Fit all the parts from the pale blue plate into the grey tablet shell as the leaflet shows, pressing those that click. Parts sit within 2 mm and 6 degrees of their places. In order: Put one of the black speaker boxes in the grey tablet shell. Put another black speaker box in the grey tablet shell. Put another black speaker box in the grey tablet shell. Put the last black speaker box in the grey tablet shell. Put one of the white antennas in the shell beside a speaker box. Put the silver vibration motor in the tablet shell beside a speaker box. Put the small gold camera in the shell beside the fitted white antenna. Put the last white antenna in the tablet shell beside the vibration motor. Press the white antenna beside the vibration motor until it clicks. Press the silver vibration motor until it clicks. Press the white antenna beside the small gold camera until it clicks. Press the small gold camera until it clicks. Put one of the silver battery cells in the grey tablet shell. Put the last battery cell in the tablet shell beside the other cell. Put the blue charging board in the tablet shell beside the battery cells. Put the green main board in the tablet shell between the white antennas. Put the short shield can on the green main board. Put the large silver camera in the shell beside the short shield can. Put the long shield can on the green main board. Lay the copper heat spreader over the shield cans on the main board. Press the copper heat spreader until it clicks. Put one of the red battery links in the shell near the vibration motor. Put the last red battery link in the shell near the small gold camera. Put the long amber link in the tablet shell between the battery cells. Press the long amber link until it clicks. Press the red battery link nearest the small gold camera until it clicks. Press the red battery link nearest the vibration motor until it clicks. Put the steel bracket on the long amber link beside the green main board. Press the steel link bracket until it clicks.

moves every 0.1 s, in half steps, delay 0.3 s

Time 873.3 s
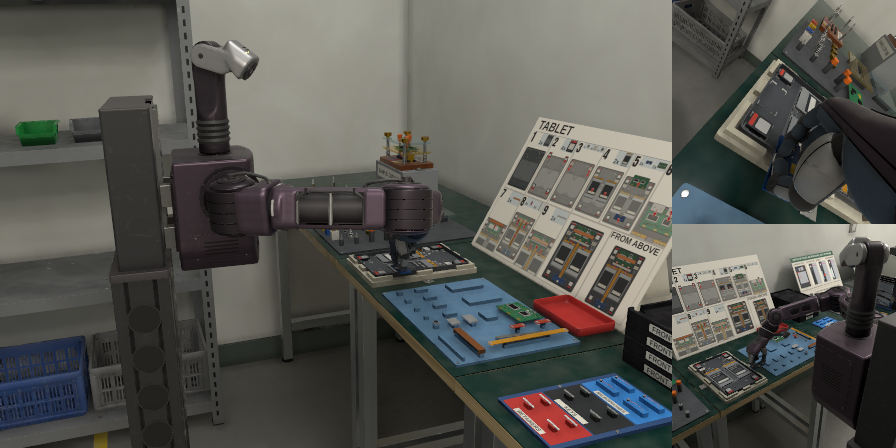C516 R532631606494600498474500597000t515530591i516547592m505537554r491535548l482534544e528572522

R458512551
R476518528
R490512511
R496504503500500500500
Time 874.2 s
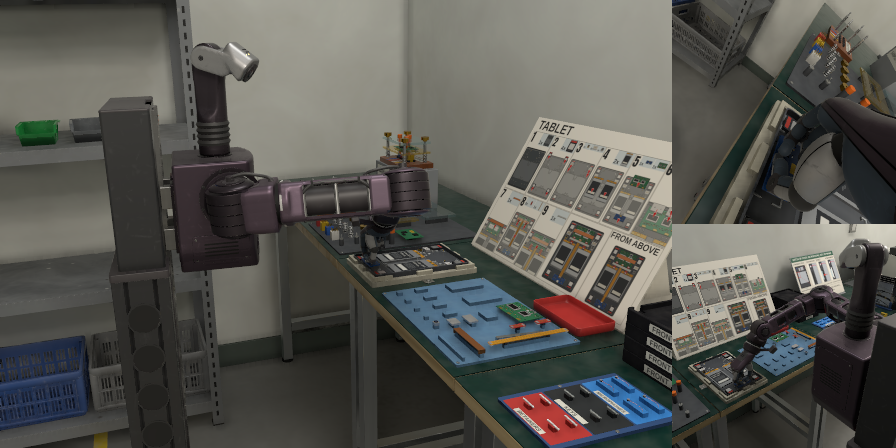C516 R515634626494600498474500597000t515530591i516547592m505537554r491535548l482534544e530570542

R499510502
R498510499499502502500
R498506499
R498504499
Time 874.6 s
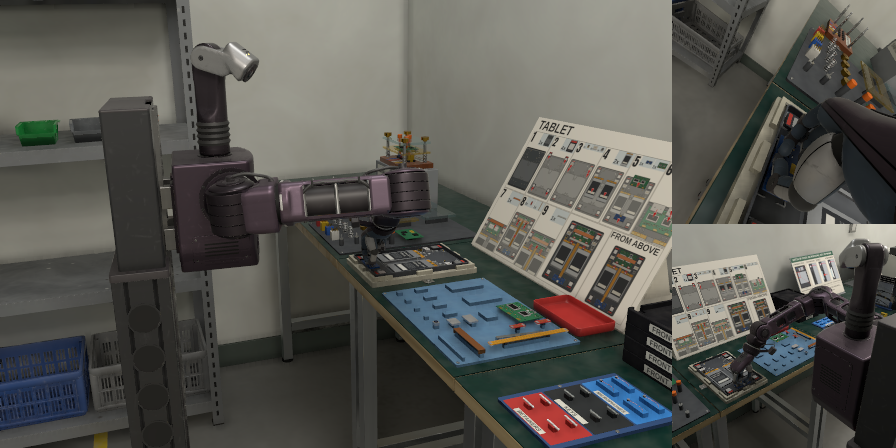C516 R515635626492600497477501597000t515530591i516547592m505537554r491535548l482534544e529571543

hold
hold
Rt500502499i500498499
Rt500500501i500499500
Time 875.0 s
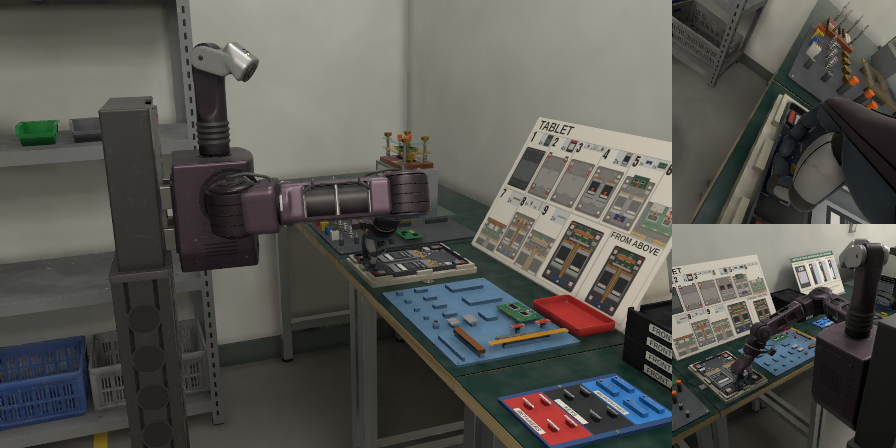C516 R515636626491600497478501597000t515530591i516547592m505537554r491535548l482534544e530571543

Rt500498500i500502500
Rt500496500i500504500
hold
Rt500499500i499503500m500500502r500500501l500500501
Rm500499504r500498503l500500502
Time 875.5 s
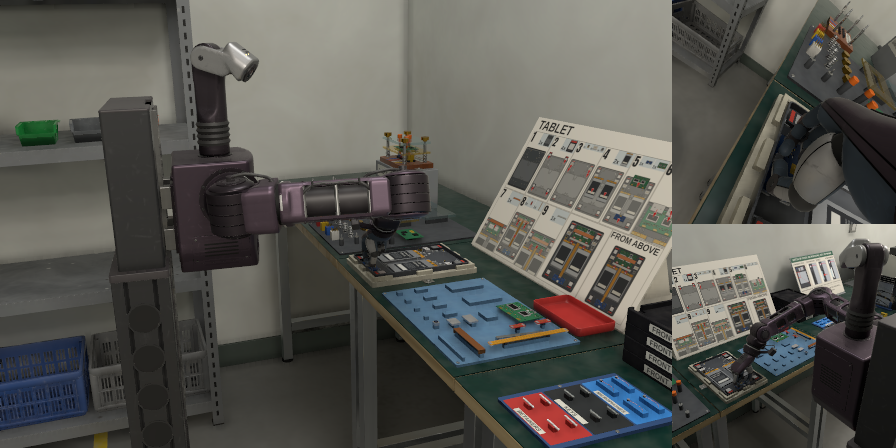C516 R515636626491600497478502597001t514529591i516548592m505537554r491535548l482534544e530572542

Rm500500505l500499503
R499490502m500500505r500498503e499484502
R499470502m500500502r500500502l500500502e499478497
R497452501502500496500m500500502r500500502l500500502e498470495
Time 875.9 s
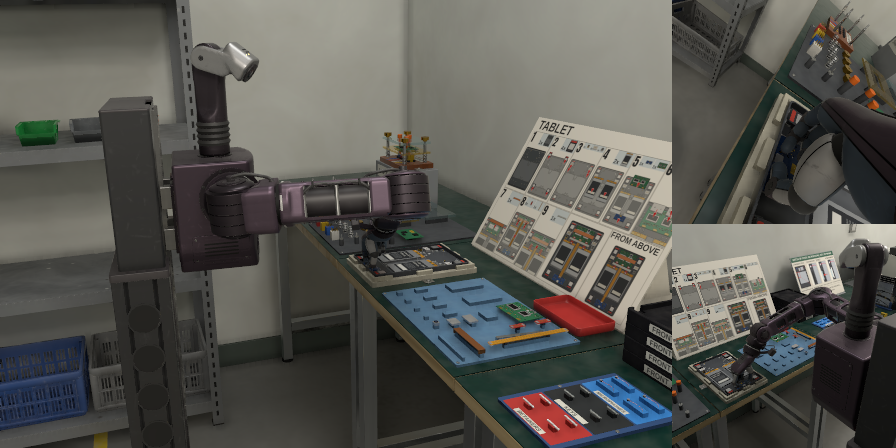C516 R515637626491600496478502597005t514527591i515552592m505537557r491534550l482534545e530572542

R496442500502500492500m500500502e497460489
R497450501503500490500r500500502e495458497
R497472501503500490500l501500501
R497492501505500491500
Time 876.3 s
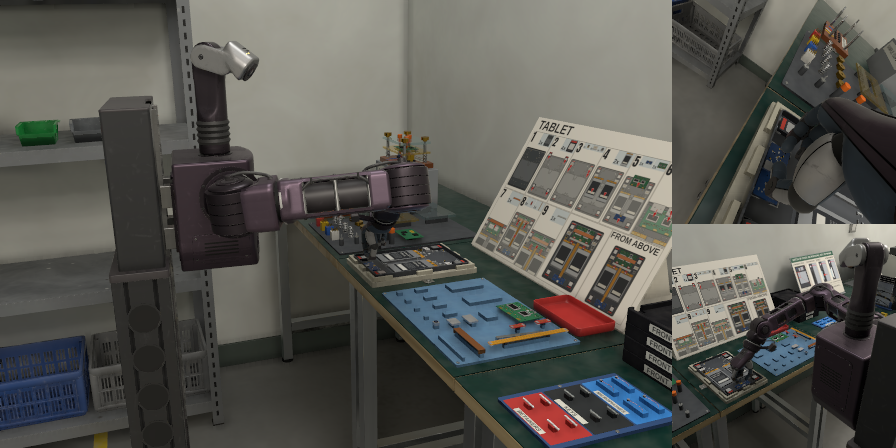C516 R515632626492600497478501597005t514527591i515552592m505537560r491533553l482534548e529568542

hold
hold
Rr500500501l500499501
hold
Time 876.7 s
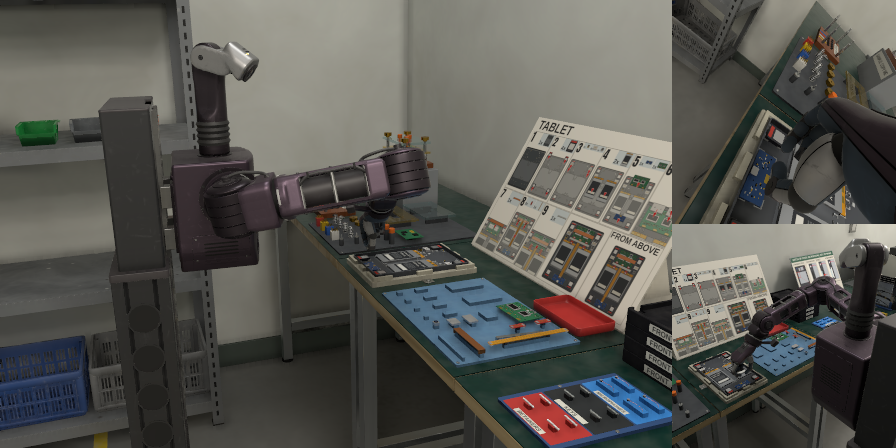C516 R515625626499600500478500598005t514527591i515552592m505537562r491533555l482533549e529561541

B501499500
B507493501
B518483501
R503500499 B529473502
B535467503
B533469503
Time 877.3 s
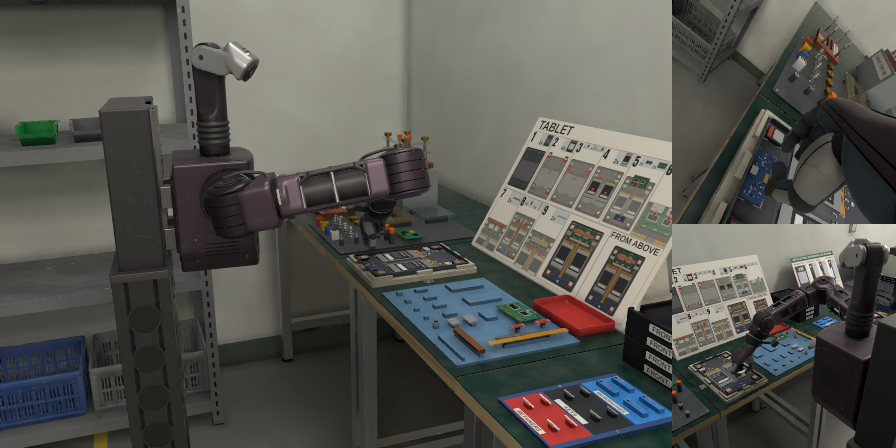C516 R516625626500600500478500597005t514527591i515552592m505537562r491533556l482532550e530561540

B524477502
B511489501
hold
hold
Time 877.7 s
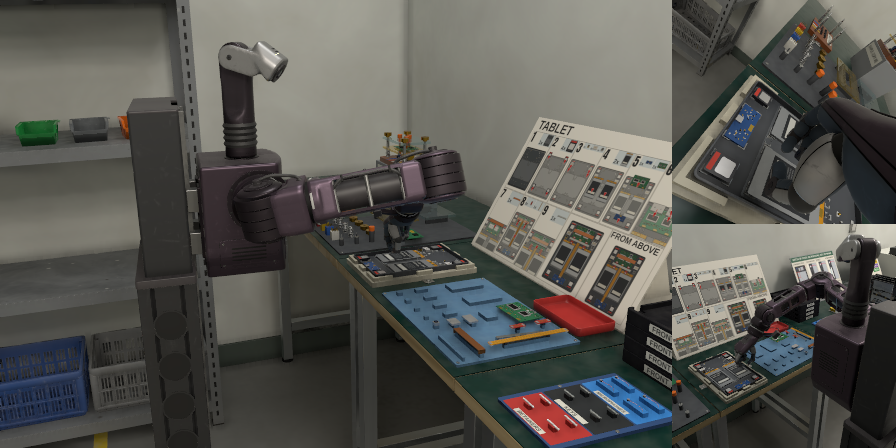C516 R532625618499600500477500597005t514527591i515552592m505537562r491533556l482532550e545561533

hold
hold
hold
hold
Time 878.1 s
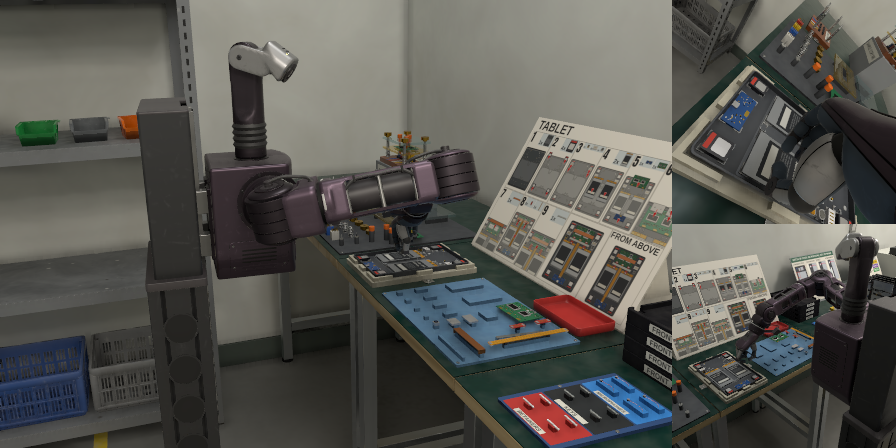C516 R533625616500600500477500597005t514527591i515552592m505537562r491533556l482532550e548561531

hold
R513502484t500494500i500505500
R531504466500498500500
R550506447499496502500
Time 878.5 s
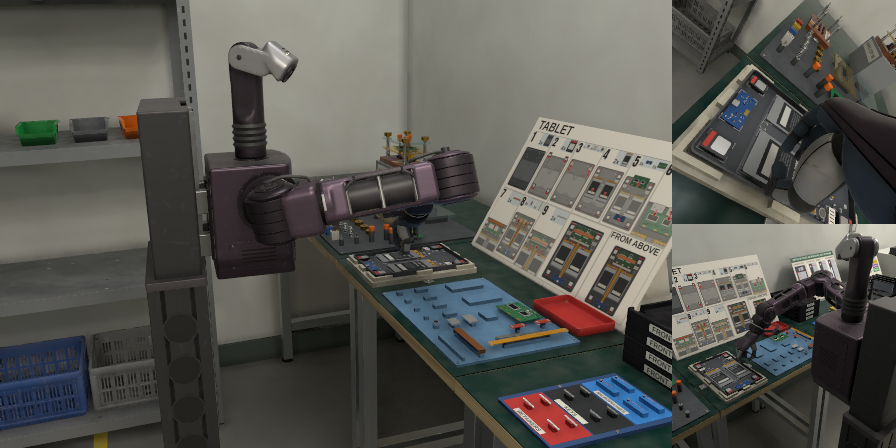C516 R534625616499600500477500597005t514527591i515552592m505537562r491533556l482532550e548561531

R561506434499496502500i499502500
R570508426499496502500
R571508422499496502500e493530431
R574508421499494502500e490524441
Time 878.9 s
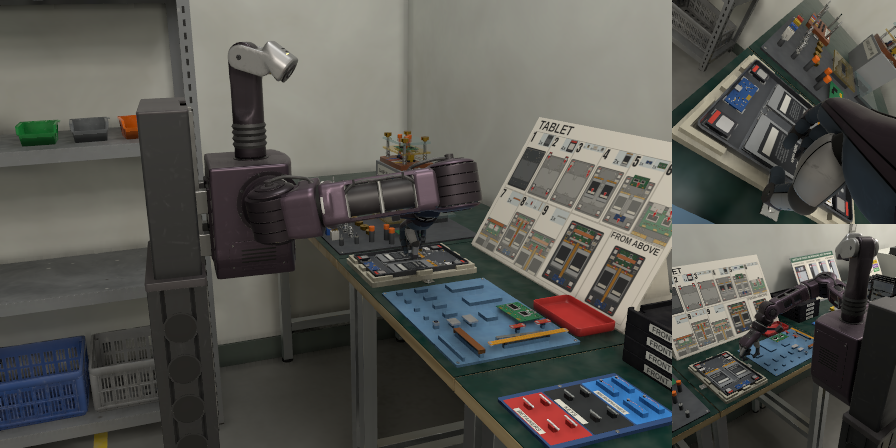C516 R538626612499600500476500597012t514522591i515556592m505537562r491533556l482532550e549564524

R574508421497494501500
R574508421497494501500
R573508423
R574510421499496502500e491518473
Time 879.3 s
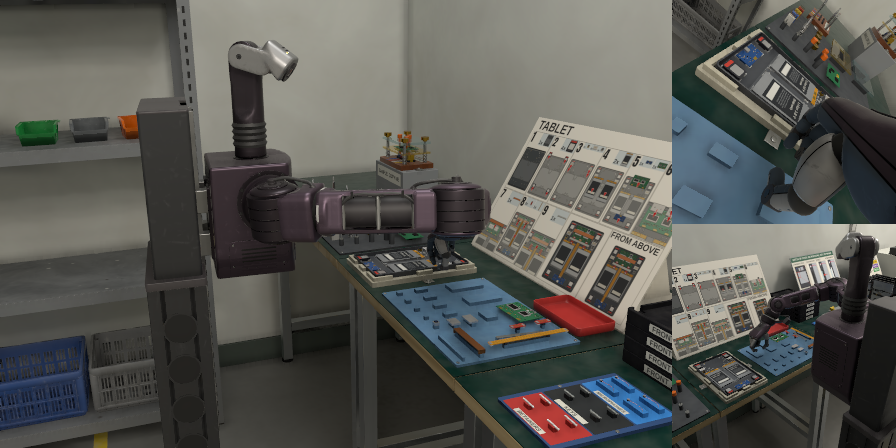C516 R555627594498600500473499596013t514521591i514557592m505537562r491533556l482532550e548571510

R575508419499494502500e495510484
R574508421497494501500
R571508422497496501500
R569508427497496501500
